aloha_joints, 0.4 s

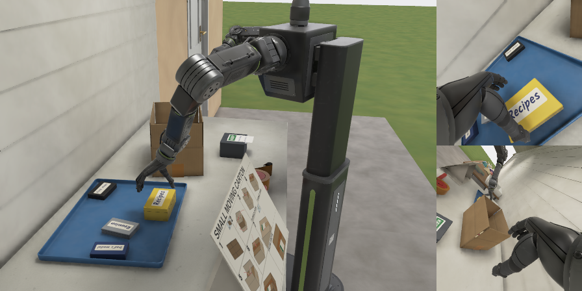R joints 85 55 -89 73 -35 70 87, 557 -232 354, 14 35 -93, -11 94 33, 70, tips 13 -2 104, 17 80 105, 4 81 105, -10 82 102, -23 82 89. L joints 58 95 -113 116 12 -37 102, 301 460 97, -11 -6 -99, -87 -48 12, 81, tips 12 16 100, 18 -95 101, 3 -95 102, -11 -95 100, -23 -92 83. Torso joints 825. Base. Camera -535 1272 746, 54 -75 -40, -81 -59 1
[1.005, 1.652, -1.974, 2.032, 0.203, -0.643, 1.788, 1.00, 0.012, 0.016, 0.100, 0.018, -0.095, 0.101, 0.003, -0.095, 0.102, -0.011, -0.095, 0.100, -0.023, -0.092, 0.083, 1.485, 0.965, -1.554, 1.281, -0.616, 1.222, 1.515, 0.87, 0.013, -0.002, 0.104, 0.017, 0.080, 0.105, 0.004, 0.081, 0.105, -0.010, 0.082, 0.102, -0.023, 0.082, 0.089, 0.825, 0.000, 0.000, 0.000]

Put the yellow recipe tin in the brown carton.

[0.950, 1.536, -2.031, 1.941, 0.046, -0.648, 1.999, 1.00, 0.012, 0.015, 0.100, 0.017, -0.094, 0.101, 0.003, -0.095, 0.102, -0.011, -0.095, 0.100, -0.023, -0.093, 0.082, 1.485, 0.965, -1.554, 1.280, -0.616, 1.223, 1.515, 0.87, 0.012, -0.002, 0.104, 0.017, 0.080, 0.105, 0.004, 0.080, 0.105, -0.011, 0.082, 0.102, -0.023, 0.082, 0.089, 0.825, 0.000, 0.000, 0.000]
